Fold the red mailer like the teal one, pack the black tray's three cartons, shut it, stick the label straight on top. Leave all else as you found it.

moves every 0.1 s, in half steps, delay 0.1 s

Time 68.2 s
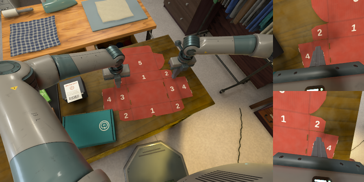C565 R567681357500600500598500522000e646589335 L483681339500600500598500522000e427578285

hold
R500518500 L500518500
R500538500 L499538502
R499556502 L501556503
R498560504 L500560504
R499550502 L499550502
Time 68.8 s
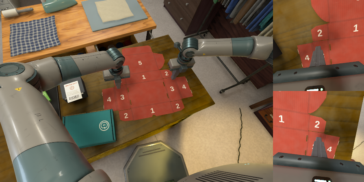C565 R567686358500600500598500522000e644593335 L483687339500600500598500522000e429582285

R502536501 L500536500
R501520498 L500520500
R501510498
hold
hold
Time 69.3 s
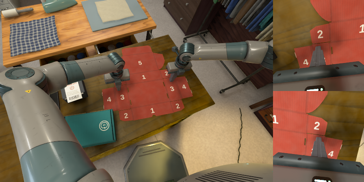C565 R567692358500600500598500522000e643595334 L483692340500600500598500522000e431585286

R521502502 L523504503
R545502505 L545504505e529506523
R566502506 L566504506e543508535
R574502508 L573502506
R563502507 L567502505
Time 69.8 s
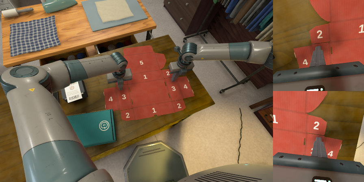C565 R573692359500600500598500522000e650594332 L489692341500600500598500522000e435585289

R548502506 L552502504
R528502503 L530502502
R513498500 L516500499
R507480499 L505482498
R505462503 L499464502
